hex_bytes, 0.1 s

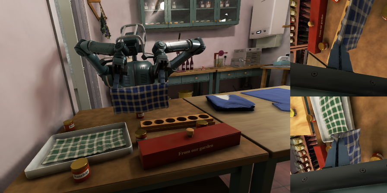R -142 106 582, -14 81 -57, -21 54 81, 3. L 73 106 621, -2 79 -62, -18 60 78, 2. Base. Camera 1105, -2 26 97, 100 8 0

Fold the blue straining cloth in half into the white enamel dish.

8BD7818A08468187F4F4A8C47898858457FF7F3F90800800800
